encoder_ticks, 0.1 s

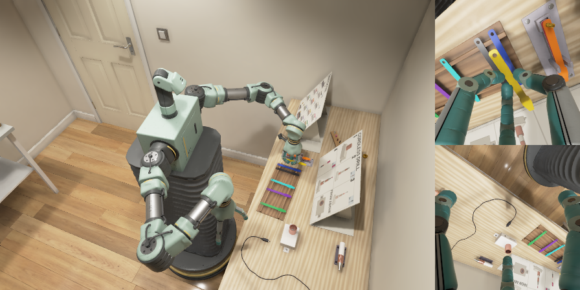R joints 100 67 -82 133 -119 124 114, 343 -303 1067, 0 0 -100, 0 100 0, 142, tips 0 -82 147, 71 41 147, -71 41 147. L joints 76 38 -86 90 -134 103 103, 536 222 878, 0 0 -100, 11 99 0, 13, tips 0 17 147, 10 -7 147, -11 -7 146. Torso joints 394. Base. Camera 560 -822 2101, -26 63 -73, 95 30 -8
3181,2814,1116,3561,696,3457,3346,142,0,-82,147,71,41,147,-71,41,147,2907,2485,1075,3068,528,3217,3222,13,0,17,147,10,-7,147,-11,-7,146,394,0,0,2048

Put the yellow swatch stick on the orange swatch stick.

3181,2814,1116,3560,696,3457,3346,142,0,-82,147,71,41,147,-71,41,147,2909,2532,1076,3003,556,3195,3130,0,0,13,145,8,-4,145,-10,-5,145,394,0,0,2048
